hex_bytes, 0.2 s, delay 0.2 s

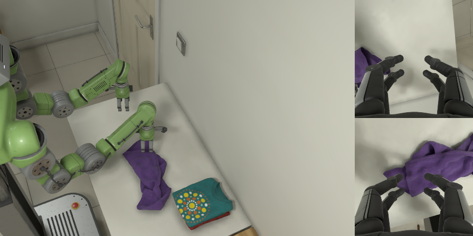R -71 1548 1020, 0 100 0, 3 0 -100, 44, tips 18 -30 146, 18 30 146, -18 30 146, -18 -30 146. L -198 1518 1239, 0 100 1, -5 -1 100, 44, tips 18 30 146, 18 -30 147, -18 -30 147, -18 30 147. Base. Camera 1658, 4 79 61, 100 -5 0

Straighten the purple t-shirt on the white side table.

8027DD8AE8037F87F4A688008008008008008008008008008008008007C57EB84680C7FE6ACA63800800800800800800800800800800800800800800800
